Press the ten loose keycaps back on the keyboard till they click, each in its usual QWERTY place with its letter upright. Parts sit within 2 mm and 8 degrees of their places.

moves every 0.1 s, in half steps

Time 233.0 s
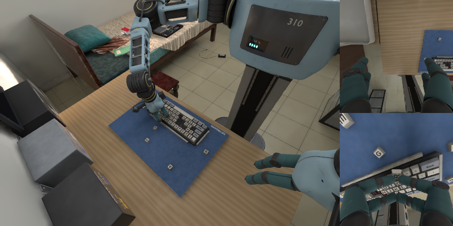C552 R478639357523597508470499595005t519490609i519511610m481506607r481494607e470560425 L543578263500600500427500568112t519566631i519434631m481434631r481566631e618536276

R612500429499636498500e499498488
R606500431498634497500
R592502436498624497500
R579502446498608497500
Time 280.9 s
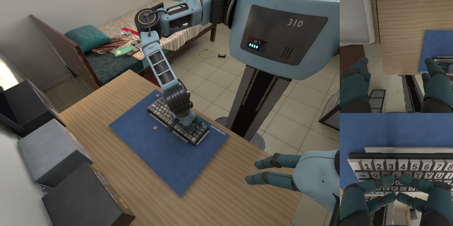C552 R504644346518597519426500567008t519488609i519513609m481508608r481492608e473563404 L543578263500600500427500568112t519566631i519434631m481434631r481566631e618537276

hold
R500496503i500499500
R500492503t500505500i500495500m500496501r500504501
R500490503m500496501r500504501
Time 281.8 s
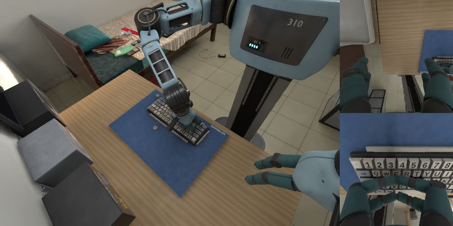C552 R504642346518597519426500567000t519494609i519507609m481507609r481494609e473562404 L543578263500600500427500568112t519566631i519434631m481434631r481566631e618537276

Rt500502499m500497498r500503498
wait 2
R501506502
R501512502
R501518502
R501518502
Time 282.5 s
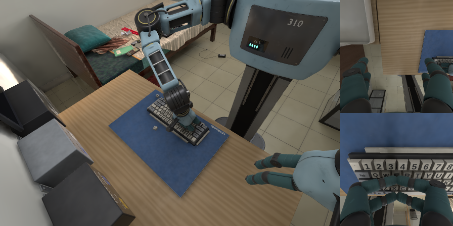C552 R504644346518597519426500567000t519495608i519507608m481506609r481494609e473563404 L543578263500600500427500568112t519566631i519434631m481434631r481566631e618536276

R501520502t500503499i500496498m500495497r500505497
R500522503t500503499i500494498m500493496r500507496
Ri500494498
hold
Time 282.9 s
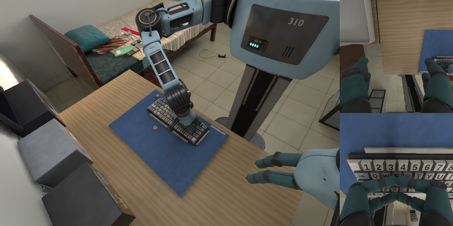C552 R505644346517597518426500567000t519495607i519507606m481506609r481495609e473563404 L544578263500600500427500568112t519566631i519434631m481434631r481566631e618537276

R500518503
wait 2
R500508503
R500498503t500502500i500495499m500495497r500505497
R495484504t500501500i500499500m500498499r500502499e500488497
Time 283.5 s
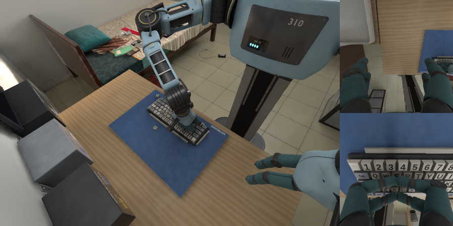C552 R504644346517597518426500567000t519495607i519507607m481506609r481494609e473563404 L543578263500600500427500568112t519566631i519434631m481434631r481566631e617537277

R486472505502498496500t500499500i500501500m500501500r500499500
R459468508504490495500t500492500i500508500m500509499r500490499
R426474514507482493500t500491501i500507501r500491499
R390486518511472492500
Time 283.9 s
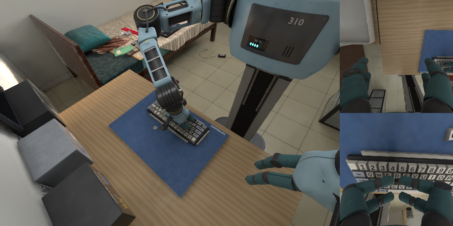C552 R499640347518596521423501564007t519489608i519512608m481512609r481488609e472561406 L543578263500600500427500568112t519566631i519434631m481434631r481566631e618536276

R366498520513468491500m500503500
R364510519514466492500
R378520519513470493500t500499501i500501501
R413522513510478497500
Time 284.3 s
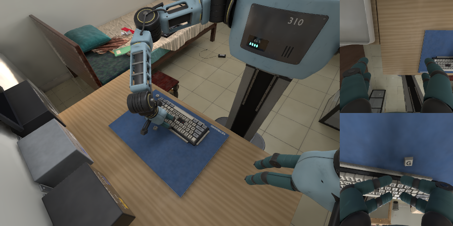C552 R475641350519593532412501548013t519485609i519515609m481515609r481485609e473562405 L543578263500600500427500568112t519566631i519434631m481434631r481566631e618536276

R448520510
R477512506503494500500
R492506503
hold
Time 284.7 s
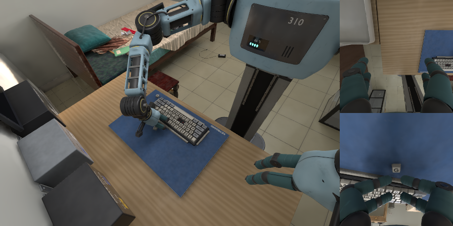C552 R470644351518592535411501545014t519485609i519515609m481515609r481485609e473564402 L543578263500600500427500568112t519566631i519434631m481434631r481566631e618536276

hold
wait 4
R501508502500498503500t500501499i500498499m500498499r500502499
R503516500t500503499i500496498m500496498r500504498
R503522500t500501499i500499499m500499499r500501499
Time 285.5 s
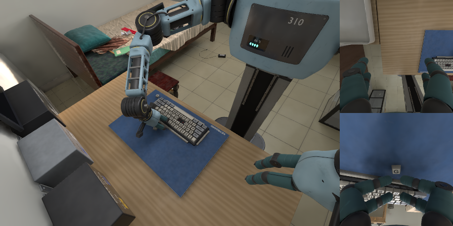C552 R470645351517592535410500544011t519486609i519513608m481513608r481486608e473564402 L543578263500600500427500568112t519566631i519434631m481434631r481566631e618536276

R503518500t500502499i500497499m500497499r500503499
R501512502t500500501i500501501m500501501r500499501
hold
hold
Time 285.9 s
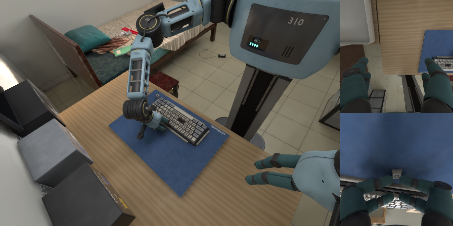C552 R470647351517592535410500544009t519487609i519513608m481513608r481487608e474566401 L543578263500600500427500568112t519566631i519434631m481434631r481566631e618536276

Rt500505500i500496501m500496501r500504501
hold
Rt500505500i500495500m500495500r500505500
Rt500500499i500500499m500495500r500505500
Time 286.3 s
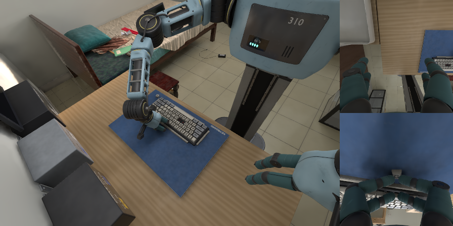C552 R470647351517592535410500544005t519490610i519511610m481509609r481491609e474566401 L543578263500600500427500568112t519566631i519434631m481434631r481566631e618536276

Rt500500499i500500499m500495500r500505500
Rt500502498i500497498m500500499r500500499
Rt500504498i500495497m500498497r500502497
Rt500505497i500493496m500496496r500504496
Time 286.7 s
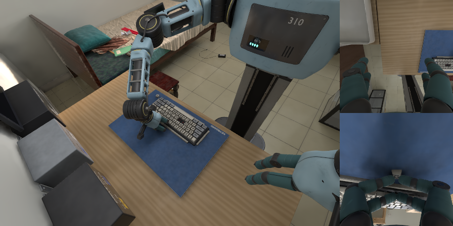C552 R470647351517592535410500544005t519490609i519511609m481507608r481493608e474566401 L543578263500600500427500568112t519566631i519434631m481434631r481566631e618536276

Ri500492495
Rt500505497
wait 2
R501498502
R501494502
R501490502
R502482503
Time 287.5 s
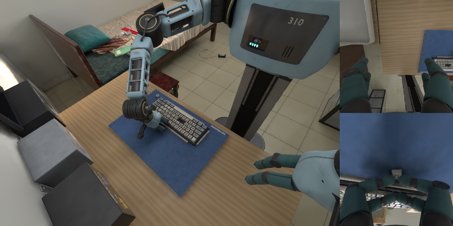C552 R470646351517592535410500544005t519490609i519511610m481506608r481494608e474565401 L543578263500600500427500568112t519566631i519434631m481434631r481566631e618536276

R505472504
R514464505500502500500
R539462509500510500500
R568464515500520500500
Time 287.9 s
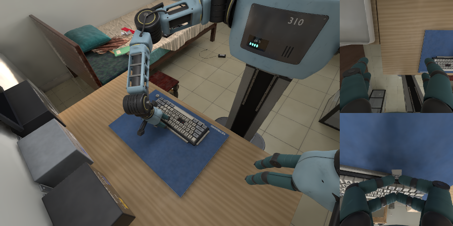C552 R472642351517592534411500545005t519490609i519511610m481506608r481494608e473563403 L543578263500600500427500568112t519566631i519434631m481434631r481566631e618536276

R595474523502528499500e491482529
R613486527502534499500
R613496527502534499500
R605502526500532497500
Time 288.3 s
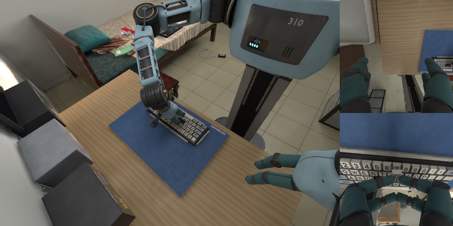C552 R489639355522592531420499559005t519490609i519511610m481506608r481494608e471560409 L543578263500600500427500568112t519566631i519434631m481434631r481566631e618536276

R580504519500524497500
R554504513500516497500
R529502506
R512502503500504500500
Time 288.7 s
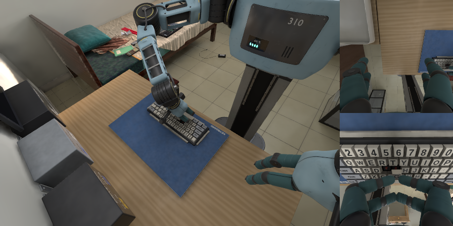C552 R499639357526592529427500568005t519490609i519511610m481506608r481494608e471561412 L543578263500600500427500568112t519566631i519434631m481434631r481566631e618536276

hold
hold
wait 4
R500504500
R500508500500498500500
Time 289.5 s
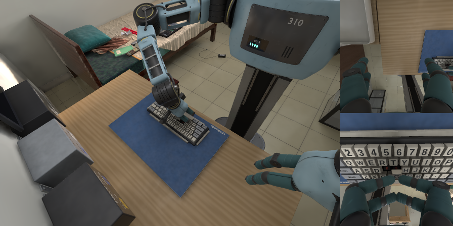C552 R500640357526592528427500568005t519490609i519511610m481506608r481494608e471561412 L543578263500600500427500568112t519566631i519434631m481434631r481566631e618536276

R500512500
R501514502
R503512500
R503508500
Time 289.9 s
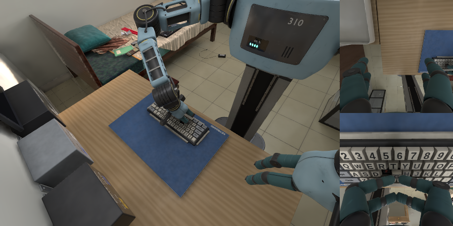C552 R500642357526592529427500568005t519490609i519511610m481506608r481494608e471562411 L543578263500600500427500568112t519566631i519434631m481434631r481566631e618536276

R501504502
R501502502t500504497i500494496m500498498r500503498
Rt500501499i500498499m500499499r500501499
Rt500499500i500501500m500501500r500499500
